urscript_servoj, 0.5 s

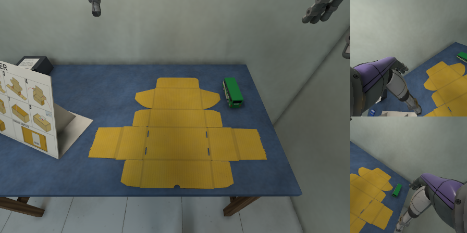R joints 17 126 22 124 102 -56 50, 424 -256 449, 0 0 -100, 100 0 0, 96, tips 15 -12 123, 21 106 124, 4 106 125, -13 107 122. L joints 105 33 -48 97 57 -107 45, 554 149 456, 0 0 -100, -100 0 0, 96, tips 15 12 123, 21 -106 124, 4 -106 125, -13 -107 122. Torso joints 480. Base. Head 0 52. Camera 136 0 584, 62 0 -78, 0 -100 0
servoj([0.2908, 2.2032, 0.3789, 2.1664, 1.7751, -0.9771, 0.8687]) # right
rq_move(0) # right
set_thumb([0.015, -0.012, 0.123]) # right
set_index([0.021, 0.106, 0.124]) # right
set_middle([0.004, 0.106, 0.125]) # right
set_ring([-0.013, 0.107, 0.122]) # right
servoj([1.8299, 0.5812, -0.8334, 1.6869, 0.9890, -1.8672, 0.7908]) # left
rq_move(0) # left
set_thumb([0.015, 0.012, 0.123]) # left
set_index([0.021, -0.106, 0.124]) # left
set_middle([0.004, -0.106, 0.125]) # left
set_ring([-0.013, -0.107, 0.122]) # left
set_torso([0.480])
set_base([0.000, 0.000, 0.0000])
set_head([-0.0017, 0.9019])

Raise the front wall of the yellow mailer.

rq_move(48) # left
set_index([0.016, -0.106, 0.124]) # left
set_middle([0.005, -0.052, 0.099]) # left
set_ring([-0.011, -0.051, 0.106]) # left
set_head([-0.0015, 0.9061])
